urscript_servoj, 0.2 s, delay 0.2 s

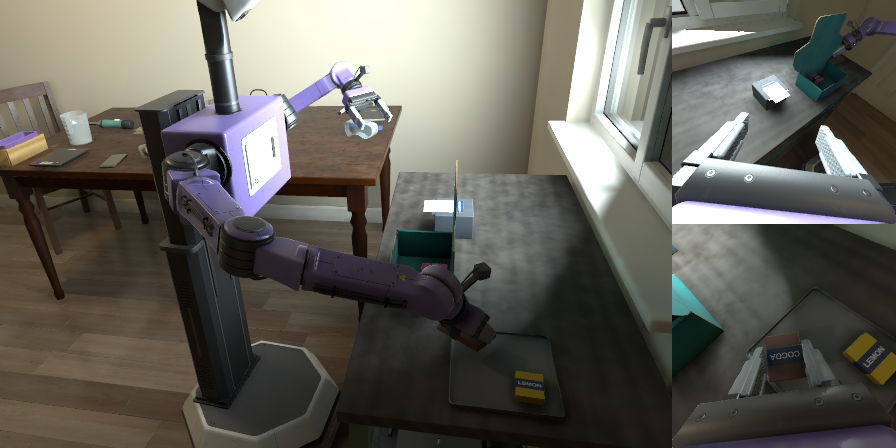R joints 81 44 84 57 112 60 -78, 690 -268 67, 34 56 -76, 85 -53 0, 49. L joints 122 139 87 134 95 91 -68, 323 411 284, 65 -52 -56, -64 -77 -2, 94. Torso joints 688. Base. Camera 705 -1115 746, -29 84 -46, 95 30 -6
servoj([1.4173, 0.7755, 1.4587, 1.0001, 1.9586, 1.0395, -1.3680]) # right
rq_move(121) # right
servoj([2.1302, 2.4318, 1.5220, 2.3339, 1.6574, 1.5967, -1.1893]) # left
rq_move(0) # left
set_torso([0.688])
set_base([0.000, 0.000, 0.0000])

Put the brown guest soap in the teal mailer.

servoj([1.6356, 1.0804, 1.3062, 1.7023, 1.5994, 0.7812, -0.5481]) # right
rq_move(129) # right
servoj([2.1302, 2.4314, 1.5227, 2.3328, 1.6575, 1.5976, -1.1900]) # left
set_base([0.000, 0.000, -0.0002])
